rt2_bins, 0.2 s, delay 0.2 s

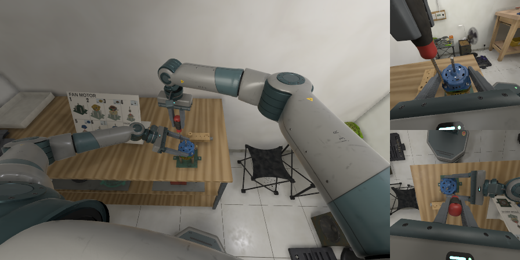R 552 228 1116, 0 0 -100, -7 100 0, 31. L 531 188 973, 23 -85 -47, -97 -26 0, 83. Base. Head 16 51. Camera 130 25 1643, 61 18 -78, 28 -96 0

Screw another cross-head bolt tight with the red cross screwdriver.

0 128 128 128 128 129 44 255 128 128 128 128 128 128 111 128 128 128 128 128
